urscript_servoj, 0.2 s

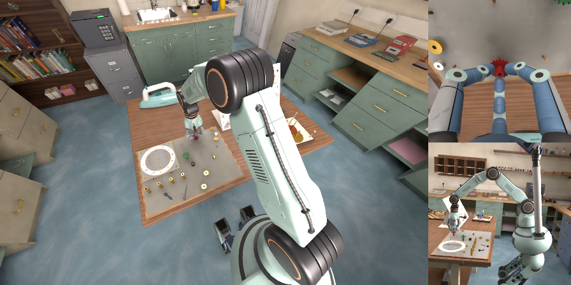R joints -8 36 88 -3 46 -42, 529 77 59, 0 -1 -100, 62 79 -1, 19, tips 0 -18 146, 15 9 147, -14 8 147. Torso joints 222. Base. Head -24 55. Camera 41 181 679, 52 -23 -82, -41 -91 0
servoj([-0.1424, 0.6231, 1.5378, -0.0464, 0.8092, -0.7310])
rq_move(222)
set_thumb([0.000, -0.018, 0.146])
set_index([0.015, 0.009, 0.147])
set_middle([-0.014, 0.008, 0.147])
set_torso([0.222])
set_base([0.000, 0.000, 0.0000])
set_head([-0.4200, 0.9597])

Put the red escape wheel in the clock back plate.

servoj([-0.1419, 0.6271, 1.5388, -0.0467, 0.8035, -0.7311])
rq_move(238)
set_thumb([0.000, -0.014, 0.146])
set_index([0.011, 0.006, 0.147])
set_middle([-0.009, 0.005, 0.147])
set_head([-0.4180, 0.9584])
